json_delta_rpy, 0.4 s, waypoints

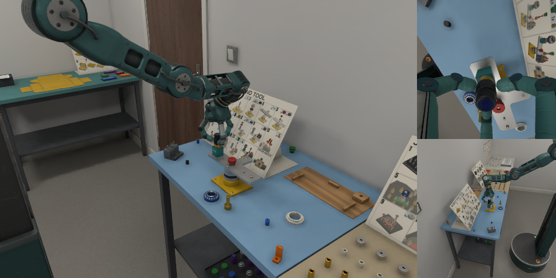R 574 110 993, 0 0 -100, 63 -78 0, 36, tips 0 -26 136, 23 13 136, -23 13 136. Base. Camera -56 -765 1529, 50 75 -44, 83 -56 -2

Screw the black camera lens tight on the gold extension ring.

{"arm": {"position": {"x": -0.4, "y": 0.3, "z": 0.6}, "rotation": {"roll": 0.0, "pitch": 0.1, "yaw": 0.0}, "grip": 0.21, "thumb": {"thumb_x": 0.0, "thumb_y": 4.0, "thumb_z": 0.0}, "index": {"index_x": -2.5, "index_y": -1.5, "index_z": 0.0}, "middle": {"middle_x": 3.0, "middle_y": -1.5, "middle_z": 0.0}}}
